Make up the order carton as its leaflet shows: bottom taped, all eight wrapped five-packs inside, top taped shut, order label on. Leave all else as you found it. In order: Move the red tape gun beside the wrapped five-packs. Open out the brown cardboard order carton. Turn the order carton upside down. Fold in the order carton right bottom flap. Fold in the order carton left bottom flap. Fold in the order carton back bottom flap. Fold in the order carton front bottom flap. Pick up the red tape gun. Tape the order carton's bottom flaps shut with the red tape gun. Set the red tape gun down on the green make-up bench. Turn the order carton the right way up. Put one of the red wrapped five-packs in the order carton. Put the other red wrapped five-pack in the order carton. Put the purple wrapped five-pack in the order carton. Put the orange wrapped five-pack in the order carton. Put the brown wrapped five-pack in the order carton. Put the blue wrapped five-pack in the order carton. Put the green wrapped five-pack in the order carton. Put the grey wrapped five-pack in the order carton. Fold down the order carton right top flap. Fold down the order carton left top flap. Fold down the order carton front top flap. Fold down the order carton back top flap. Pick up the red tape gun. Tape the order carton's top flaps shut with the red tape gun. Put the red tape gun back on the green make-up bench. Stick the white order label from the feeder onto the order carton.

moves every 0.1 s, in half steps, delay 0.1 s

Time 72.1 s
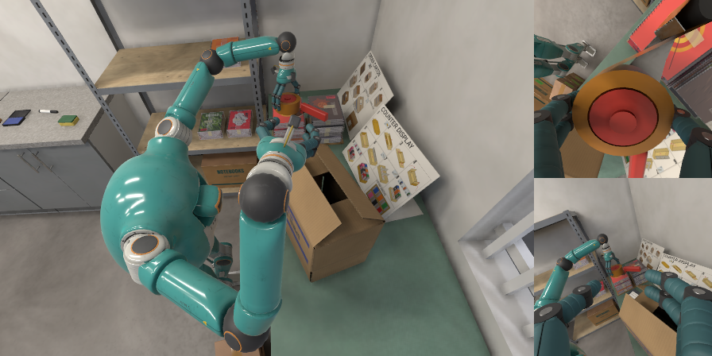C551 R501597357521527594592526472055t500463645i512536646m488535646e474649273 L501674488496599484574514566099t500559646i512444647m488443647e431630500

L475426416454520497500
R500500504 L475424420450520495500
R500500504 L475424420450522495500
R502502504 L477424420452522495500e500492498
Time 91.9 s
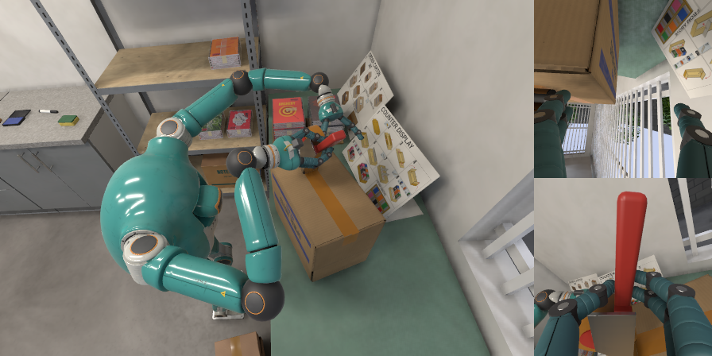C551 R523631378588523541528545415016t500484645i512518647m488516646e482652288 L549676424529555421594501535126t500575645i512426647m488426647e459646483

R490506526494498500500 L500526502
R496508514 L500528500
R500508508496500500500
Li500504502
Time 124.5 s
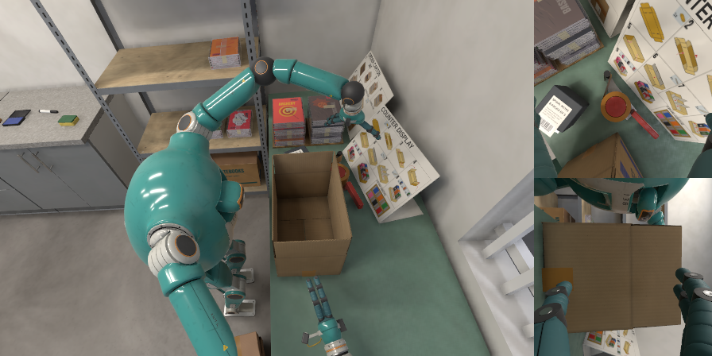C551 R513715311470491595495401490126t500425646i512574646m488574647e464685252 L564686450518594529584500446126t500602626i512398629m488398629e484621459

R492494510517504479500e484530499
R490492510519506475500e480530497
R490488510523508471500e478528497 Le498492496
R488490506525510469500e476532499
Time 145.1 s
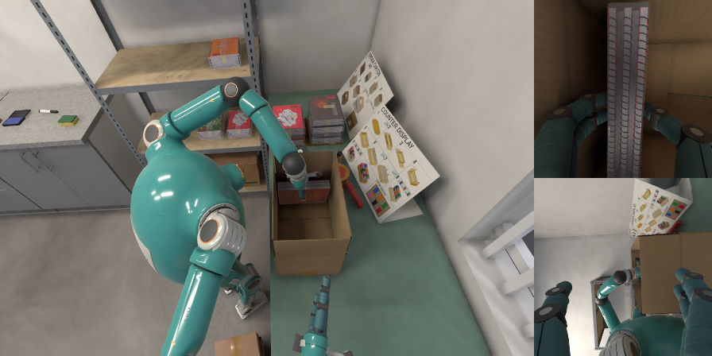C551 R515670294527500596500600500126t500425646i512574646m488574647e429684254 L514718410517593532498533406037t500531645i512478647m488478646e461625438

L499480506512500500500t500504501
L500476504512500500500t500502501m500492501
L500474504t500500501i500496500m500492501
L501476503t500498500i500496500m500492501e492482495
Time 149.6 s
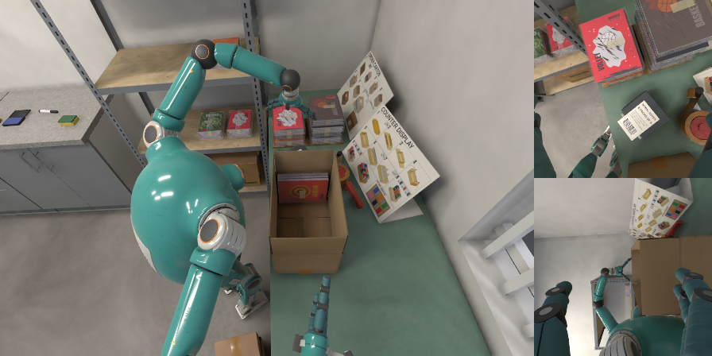C551 R515669294527500596500600500126t500425646i512574646m488574647e429684254 L504686486500592540595513471126t500602625i512399629m488398629e434609471

L489554616496476491500
L493562609496480491500
L497564607498482492500
L500566606497482493500e504570543
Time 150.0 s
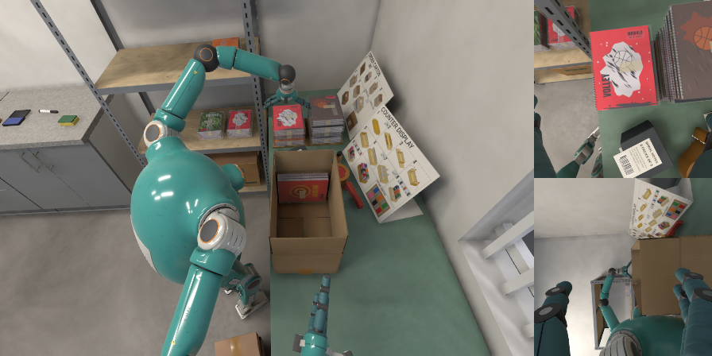C551 R515669294527500596500600500126t500425646i512574646m488574647e429684254 L501698510499593536599505488126t500602625i512399629m488398629e432619483

L499564599497484493500
L499552577499488494500
L501528550500494496500
L501514522
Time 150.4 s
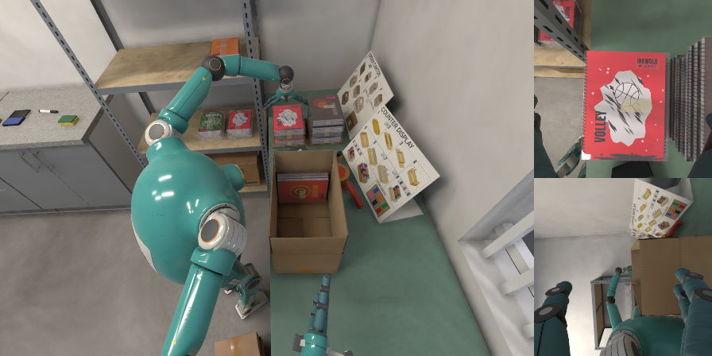C551 R515669294527500596500600500126t500425646i512574646m488574647e429684254 L501711531499594534600501500126t500602625i512399629m488398629e433633491

hold
L501500498500500500500
hold
hold
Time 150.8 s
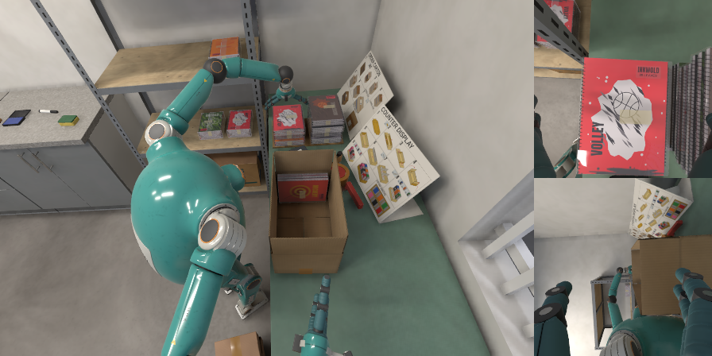C551 R515669294527500596500600500126t500425646i512574646m488574647e429684254 L501713534499594534600500501126t500602625i512399629m488398629e434635491

L500530493
L500560486
L499570483
L500558488
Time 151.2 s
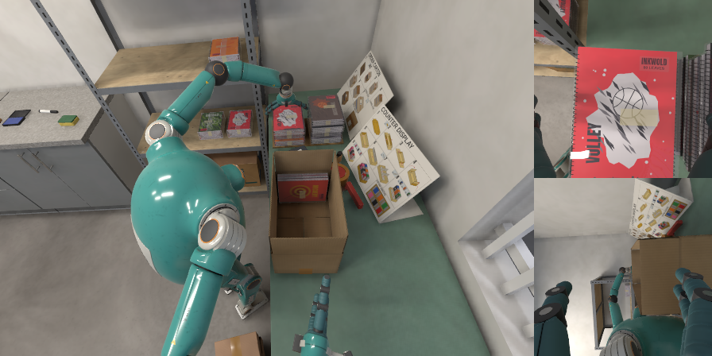C551 R515670294527500596500600500126t500425646i512574646m488574647e429684254 L501722532499594534600500501126t500602625i512399629m488398629e435638492

L499550494
L498540499
L497524501
L488510500500498500500
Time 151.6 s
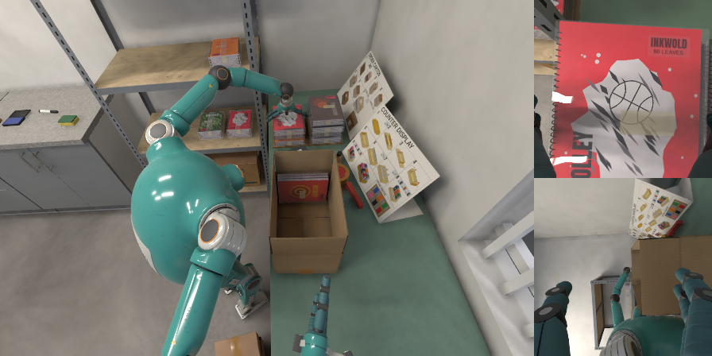C551 R515669294527500596500600500126t500425646i512574646m488574647e429684254 L500732530499594534600500501126t500602625i512399629m488398629e437643492

L471500501
L452500501500500500500
L443500500e448480526
L448498500e452486524
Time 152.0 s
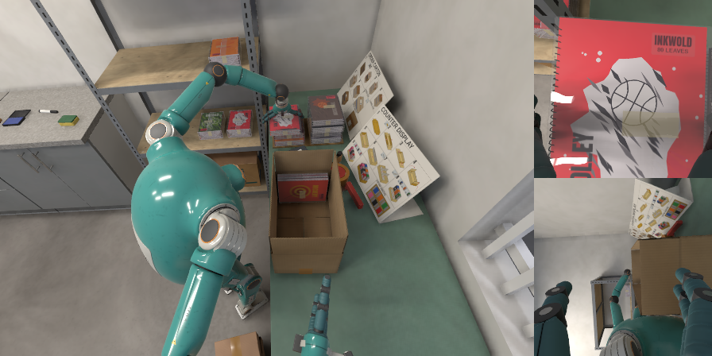C551 R515670294527500596500600500126t500425646i512574646m488574647e429684254 L494732530500594534600500501126t500603625i512399629m488398629e432640494

L468500501
hold
L498500499t500499500
hold
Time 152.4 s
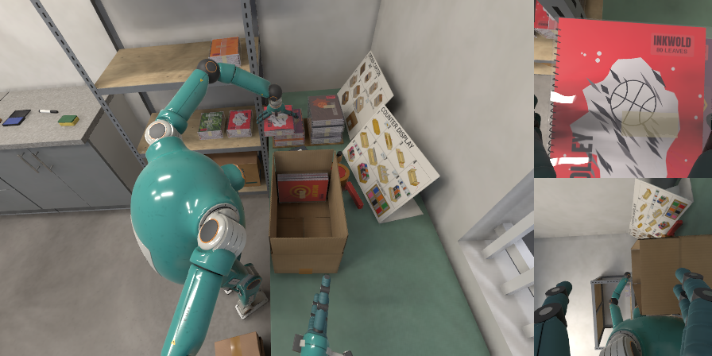C551 R515670294527500596500600500126t500425646i512574646m488574647e429684254 L488732530500594534600500501126t500602625i512399629m488398629e426638497

hold
hold
L496480500499500490500t500500501i500503502m500503502
L491462499497500479500i500512507m500512507
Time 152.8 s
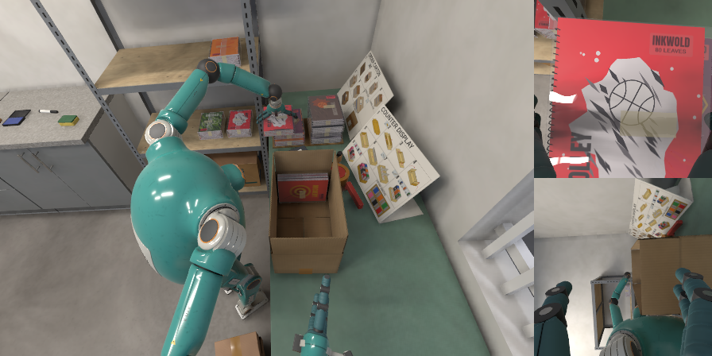C551 R515669294527500596500600500126t500425646i512574646m488574647e429684254 L488731530500594534600500501126t500601626i512399629m488398629e426638497

L487458499495500471500t500501500i500513508m500513507
L483470497495502471500i500513509m500511507
L480480494496502469500i500511508m500510507e418490522
L478486493495502466500i500512508m500512508e411506525
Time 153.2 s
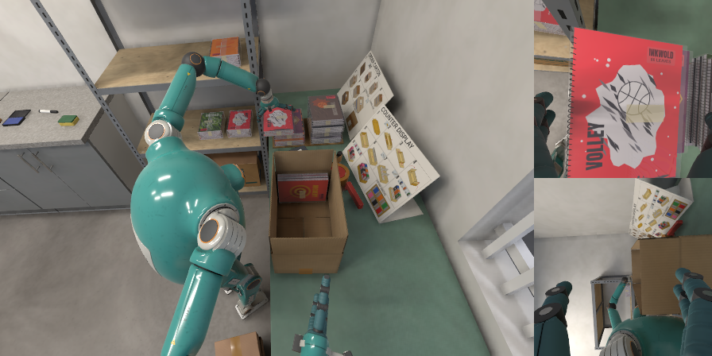C551 R515669294527500596500600500126t500425646i512574646m488574647e429684254 L485724529520593531598479501126t500602626i512412638m488411637e412632501

L475492494495502466500i500514507m500513508e413514521
L475496494494502468500i500514505m500513506e422508512
L477498495495502471500i500512503m500512504e431512509
L476504497494504475500i500511501m500511502e436518507
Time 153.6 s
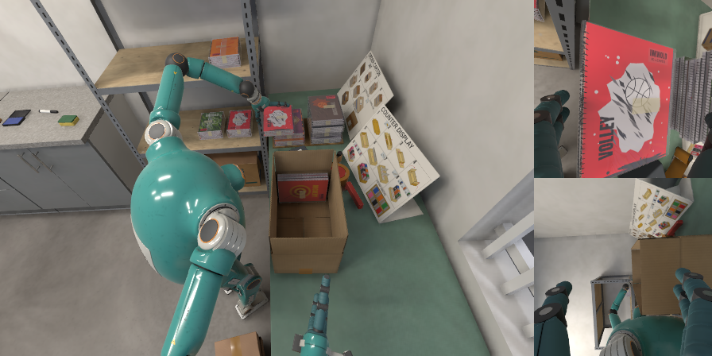C551 R515669294527500596500600500126t500425646i512574646m488574647e429684254 L481722528543586527589455501126t500602626i512428646m488425645e394633505

L477510500493504477500i500513501m500513501e443516504
L480510502492504476500i500512500m500512500
L480516502492506479500i500512500m500511500
L483518501494506480500i500504500m500510500
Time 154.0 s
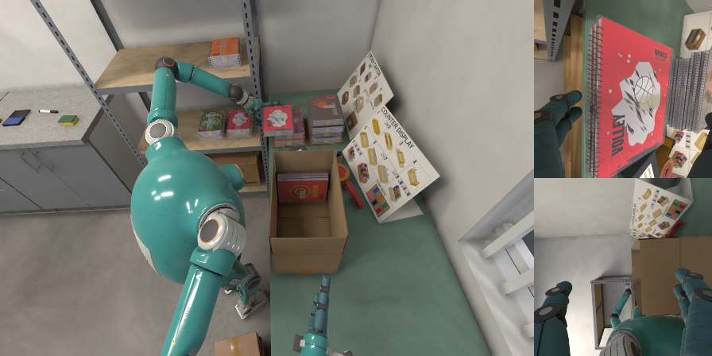C551 R515669294527500596500600500126t500425646i512574646m488574647e429684254 L476724527558578522580440501126t500602626i512442647m488440647e381637506

L487518501496504483500i500505500m500504500
L490518501497502486500m500504500
L493516500499500490500t500495503i500506500m500503500
L493516500499500490500t500497503i500501500m500502500
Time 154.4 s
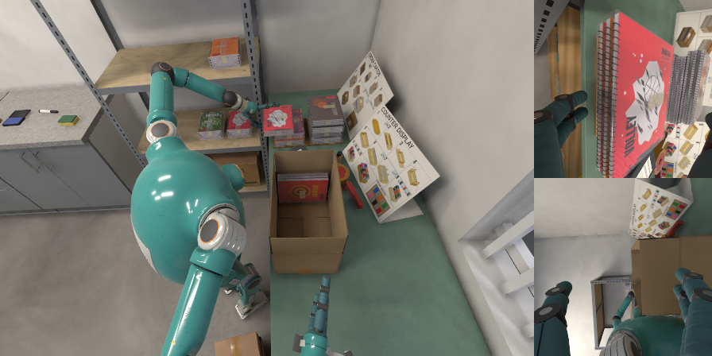C551 R515669294527500596500600500126t500425646i512574646m488574647e429684254 L474727527568571518573431501126t500602626i512448647m488447647e375642507

L493514500501500491500t500489509
L494514501500500493500t500491508
L497514501500500493500
L500512500t500488508
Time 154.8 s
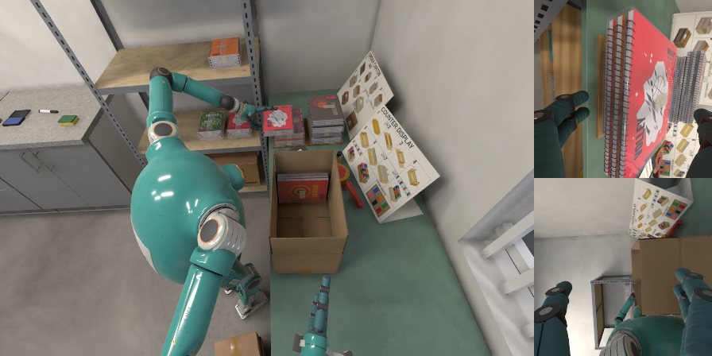C551 R515669294527500596500600500126t500425646i512574646m488574647e429684254 L473730527572567518568427501126t500592635i512449647m488448647e371648507

L500508500t500482510
L500504500t500476509
Lt500475505
Lt500482502
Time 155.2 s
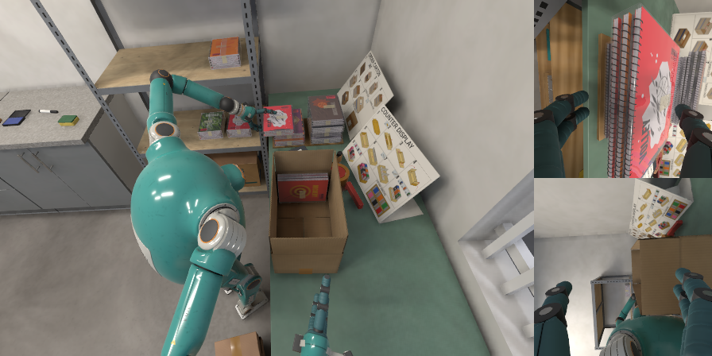C551 R515669294527500596500600500126t500425646i512574646m488574647e429684254 L472732527573566518567426501106t500572645i512449647m488448647e370650508

Lt500487500
Lt500495501i500504500m500504500
Lt500487502i500513500m500513500
Lt500496500i500501500m500501500
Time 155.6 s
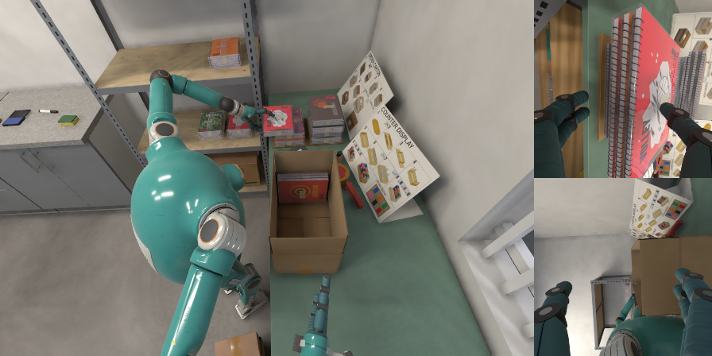C551 R515669294527500596500600500126t500425646i512574646m488574647e429684254 L472732527573566518567426501089t500556646i512450647m488450647e370651508

L513500499t500490499i500505500m500506500
L531502500t500493499i500510500m500510500
L539502501t500492499
L538500500t500505500i500512500m500512500
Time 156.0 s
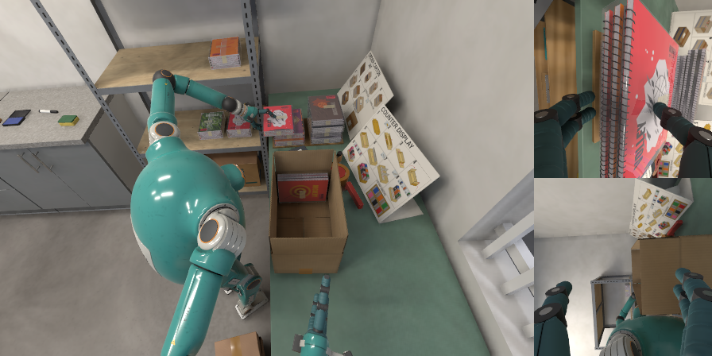C551 R515669294527500596500600500126t500425646i512574646m488574647e429684254 L478732527573566518567426501067t500546646i512462647m488462647e374652509

L526492500500500500500i500512500m500512500
L512478500i500512500m500512500
L504460500t500497499i500502499m500502499e501464494
L503448499t500487499i500505498m500504498e501454491
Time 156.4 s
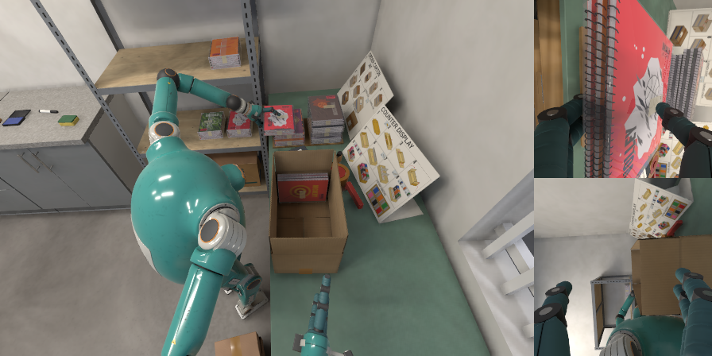C551 R515669294527500596500600500126t500425646i512574646m488574647e429684254 L481729528573566518567426501063t500552646i512471647m488472647e377651509

L506444499t500477498i500510497m500510497e502452489
L510442499t500471495i500519494m500518494e505452489
L517438499m500517495e507452488
L523440498t500478494i500523494m500522494
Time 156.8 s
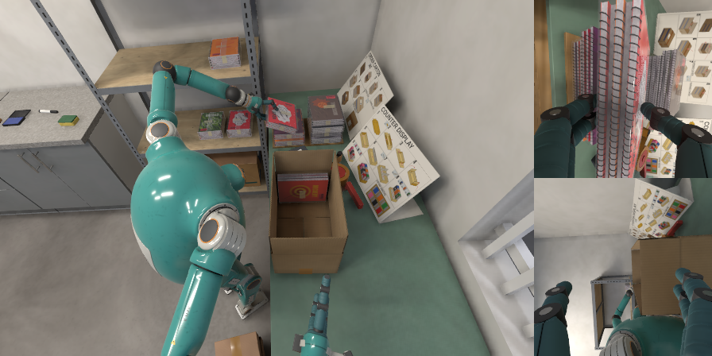C551 R515669294527500596500600500126t500425646i512574646m488574647e428684254 L483717528573566518567425501034t500529644i512478645m488479645e377641507

L527444498t500480494m500521494
L527450498t500480494i500521495m500521494e510480495
L520464498t500479493e508492498
L511478497t500478492e503498499
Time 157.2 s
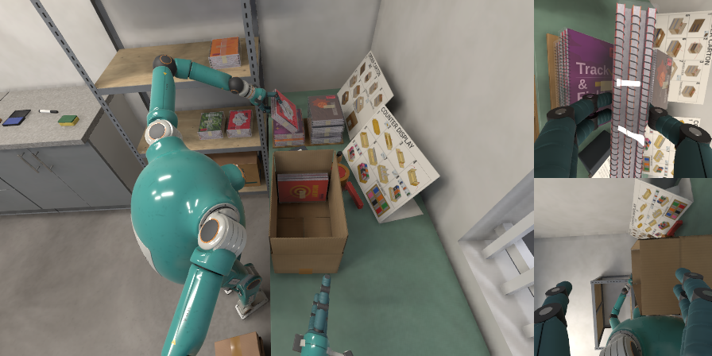C551 R515669294527500596500600500126t500425646i512574646m488574647e429684254 L489707528572567518568426501031t500529644i512481646m488481645e380634505

L504488500m500520493
hold
hold
L498496499
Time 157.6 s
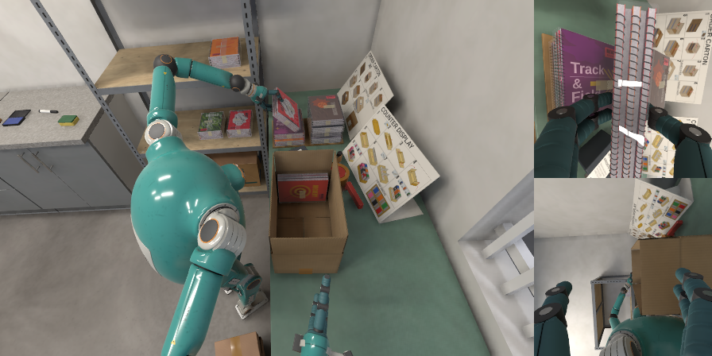C551 R515669294527500596500600500126t500425646i512574646m488574647e429684254 L490705528572567518568426501031t500529644i512481646m488481646e381634505

hold
L506492499502500501500
L516488501501500510500
L534482502500500523500
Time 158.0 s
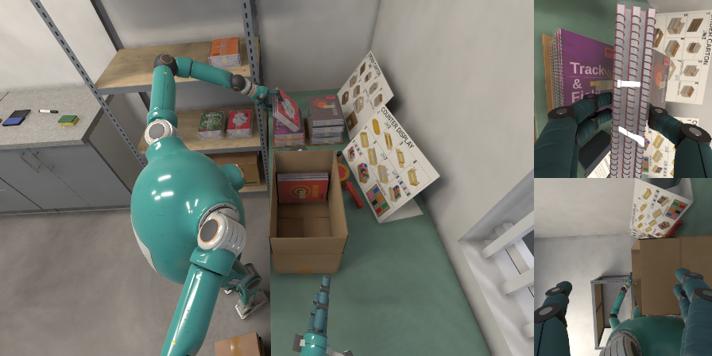C551 R515669294527500596500600500126t500425646i512574646m488574647e429684254 L491704528570569518570429501031t500529644i512481646m488481646e384633505

L551474501500500538500
L561468496501500548500
L559464492499500551500
L541444476500506538500
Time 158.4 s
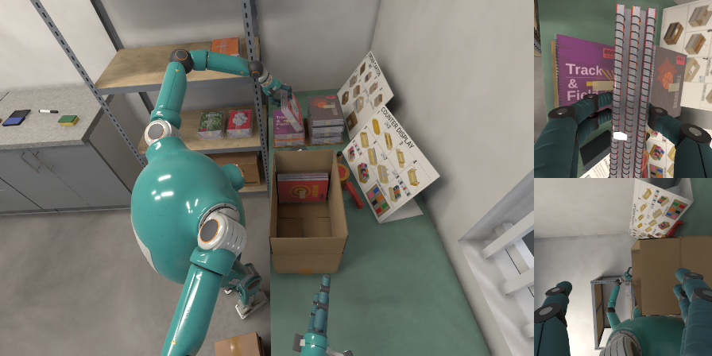C551 R515669294527500596500600500126t500425646i512574646m488574647e429684254 L501700528547587518588452501031t500529644i512481646m488481646e400629503

L519412455501516517500
L503396436502522504500
L497404418502522501500e489450476
L501414408502520501500
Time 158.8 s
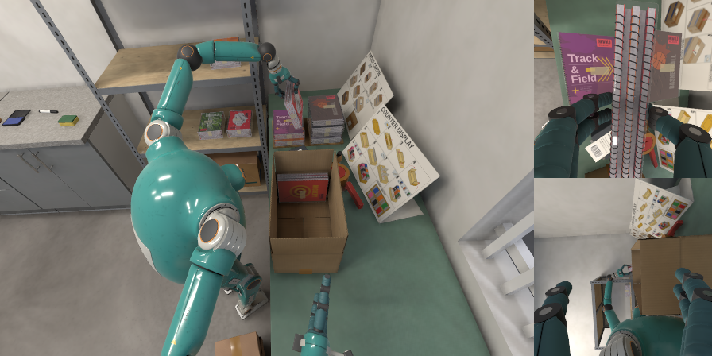C551 R515669294527500596500600500126t500425646i512574646m488574647e429684254 L505683517536592513593465489031t500529644i512481646m488481646e411623497

L504416403502518501500
L503416405502518501500
L503412405502520501500
L501412404502520501500
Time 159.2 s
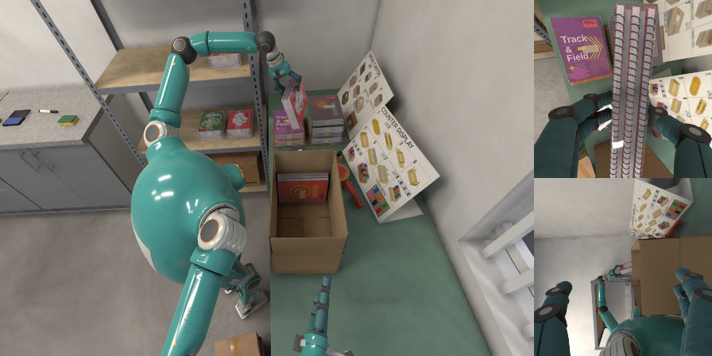C551 R515669294527500596500600500126t500425646i512574646m488574647e429684254 L506665497537593509591467476031t500529644i512481646m488481646e410613491

L502414402501520503500
L504418403502520504500e520460456
L503422401502520501500e521460452
L504432392502522501500
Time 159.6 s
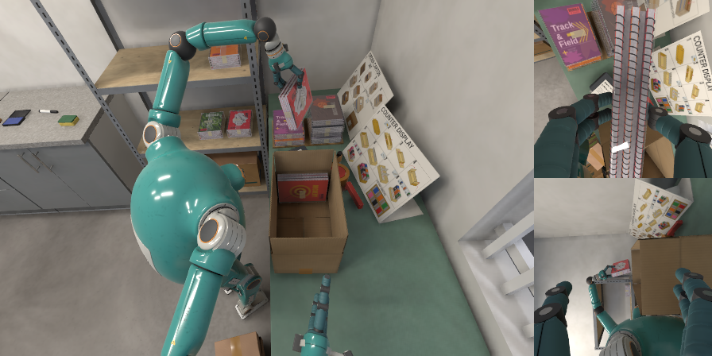C551 R515669294527500596500600500126t500425646i512574646m488574647e429684254 L507647475535593506587469461031t500529644i512481646m488481646e413605483

L503454386502524504500
L503462379502528504500
L504478377501528503500
L505488376501528503500e535482449
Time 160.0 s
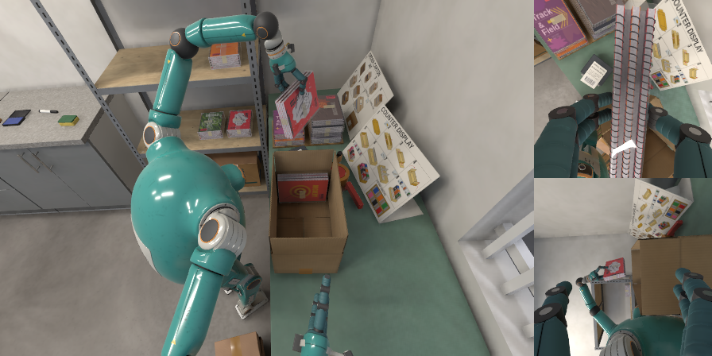C551 R515669294527500596500600500126t500425646i512574646m488574647e429684254 L509638450533594500579473445031t500529644i512481646m488481646e419599473

L505492376502528504500e536484442
L503496375501528503500e540490445
L502504376501524503500e540492440
L501504378502522501500
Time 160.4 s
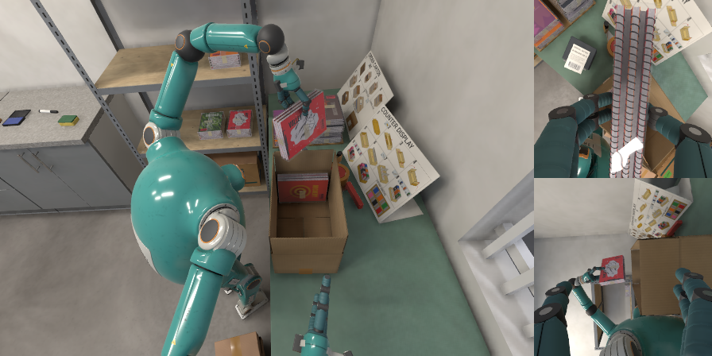C551 R515669294527500596500600500126t500425646i512574646m488574647e429684254 L510638423530595495566476429031t500529644i512481646m488481646e427596461

L500510380502520501500
L500508398499516502500
L500504429499512502500
L501502465
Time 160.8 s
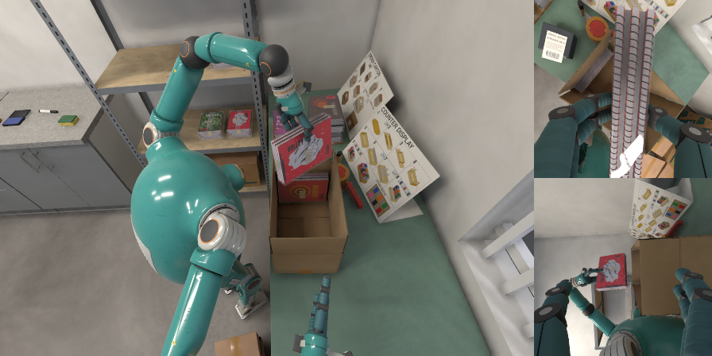C551 R515670294527500596500600500126t500425646i512574646m488574647e429684254 L510640399527596493557478421031t500529644i512481646m488481646e435596448

L499498490498502499500
hold
L499494502
hold
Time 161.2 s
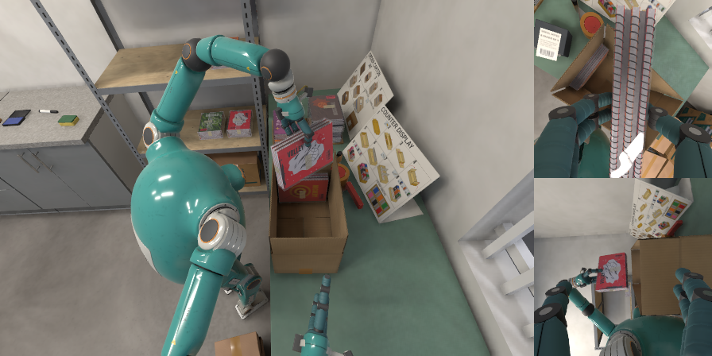C551 R515669294527500596500600500126t500425646i512574646m488574647e429684254 L510641396527596492555478420031t500529644i512481646m488481646e436596445

L498504503498502499500
L498520511498506499500
L497546520498514499500
L500570523498522499500e506522546
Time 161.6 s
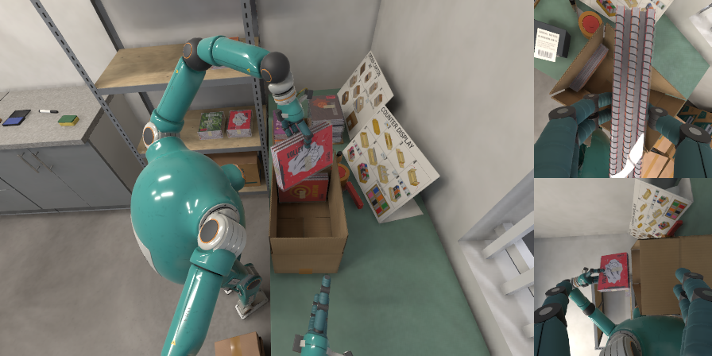C551 R515670294527500596500600500126t500425646i512574646m488574647e429684254 L510644397527596490552477418031t500529644i512481646m488481646e436597447

L503572521506532501500e515526533
L506560509517538503500e527524503
L508548498523542505500i500519492m500520492e533520481
L510548495526544507500
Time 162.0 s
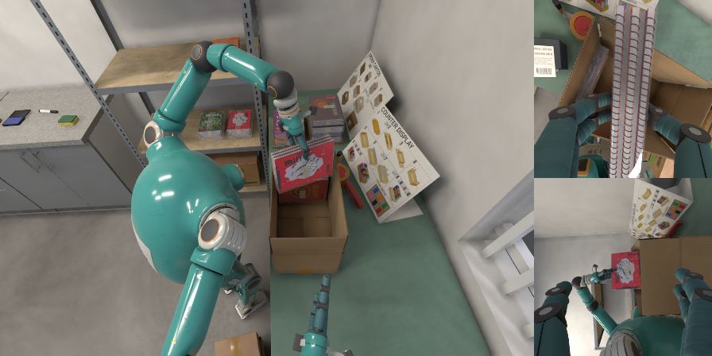C551 R515669294527500596500600500126t500425646i512574646m488574647e429684254 L511660400523597492531485406031t500529644i512481646m488481646e440602453

L510550495527542505500
L509552496526540504500
L506566494524530503500
L504588490522514502500
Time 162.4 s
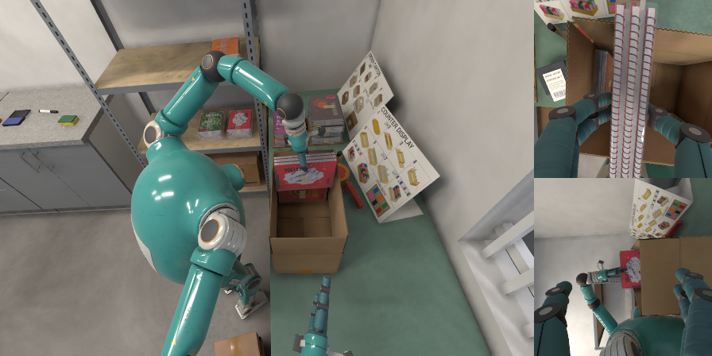C551 R515669294527500596500600500126t500425646i512574646m488574647e429684254 L514672400518598505501505400031t500529644i512481646m488481646e447607447

L500604488522504499500
L499608490520502498500e531528451
L499602494517502499500
L499592502513502499500
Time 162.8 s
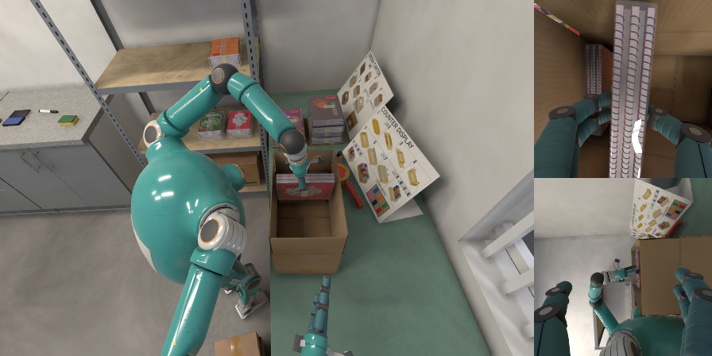C551 R515669294527500596500600500126t500425646i512574646m488574647e429684254 L514695398518596520496521402031t500529644i512481646m488481646e454614439

L499582513507502500500
L501568522
L501554522503500499500
L499542513
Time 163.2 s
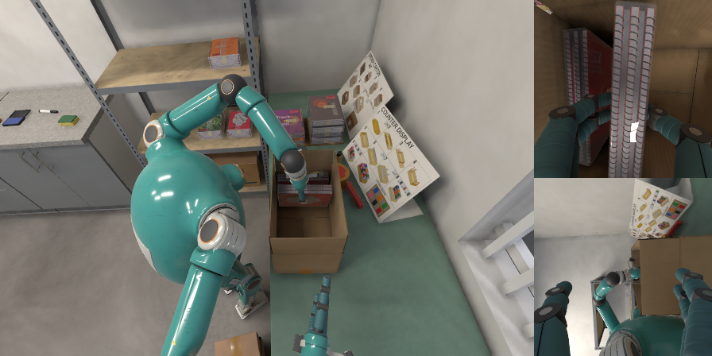C551 R515670294527500596500600500126t500425646i512574646m488574647e429684254 L514713401518595524495525403031t500529644i512481646m488482646e459621436

L499528506
L501514503
L499504502
hold
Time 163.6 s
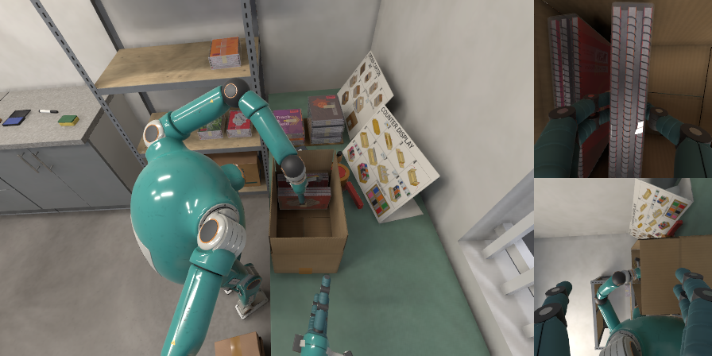C551 R515669294527500596500600500126t500425646i512574646m488574647e429684254 L514718402518595524495526403031t500529644i512481646m488482646e461625436

hold
L500502500t500479493
L500506500t500490498i500509497m500509497
L499508502t500501500i500500501m500500501
L501506503504500500500t500502500i500498500m500498500
L500502504509500501500t500502500i500497500m500497500
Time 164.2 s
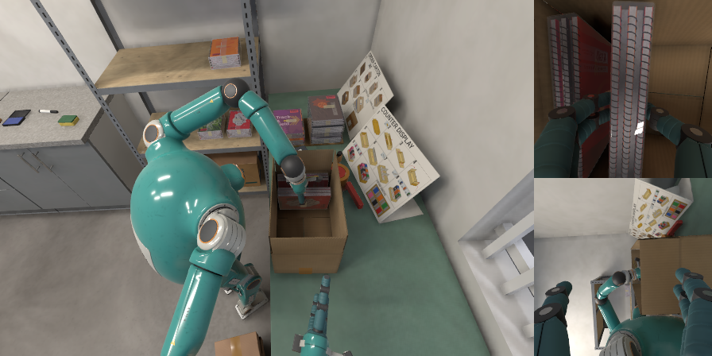C551 R515670294527500596500600500126t500425646i512574646m488574647e429684254 L514719403518595525495526404034t500531644i512481647m488481647e461625436

L500492504514500500500t500503500i500496500m500496500
L500486507517500499500t500505501i500490500m500489500
L499480516517500499500t500505501m500487500
L501476524516500501500t500501501m500485500
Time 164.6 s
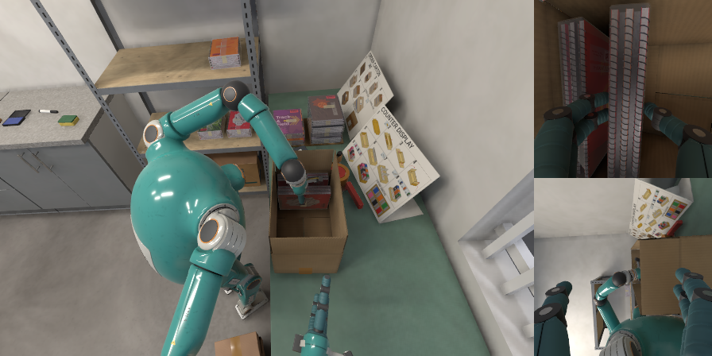C551 R515670294527500596500600500126t500425646i512574646m488574647e429684254 L514717404518592534495536407042t500535645i512474647m488479646e461624432

L502476527510500499500t500498501i500496500m500484501e490480496
L502478523t500496500i500496500m500485501
L502486515i500495500m500485501
Lt500498500i500498500
